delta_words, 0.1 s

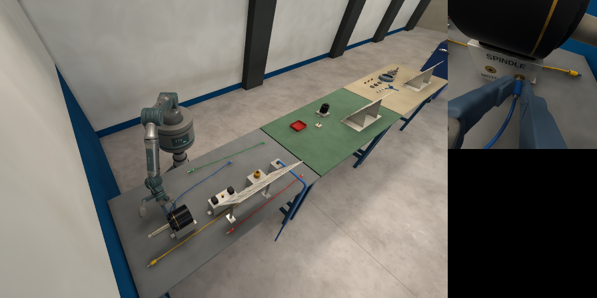R -285 1136 515, 44 61 -65, -83 0 -56, 15. Base. Camera 1196, 1 72 70, 100 -2 0

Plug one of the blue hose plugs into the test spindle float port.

R right 6 up 2 near 7 tipaway 0 close 15 B500500500
